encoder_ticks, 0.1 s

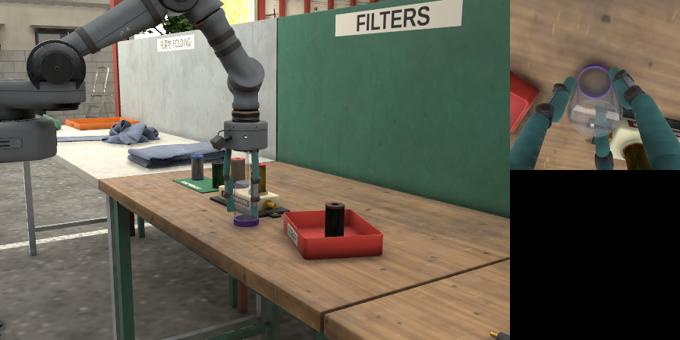R joints 54 -44 50 97 -10 38 -79, 543 -200 46, 0 0 -100, -85 53 0, 58. Torso joints 845. Camera -85 -1258 357, 52 84 -18, 85 -53 0
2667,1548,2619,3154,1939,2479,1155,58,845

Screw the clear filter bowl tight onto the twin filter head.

2681,1530,2587,3149,1927,2523,1089,46,844
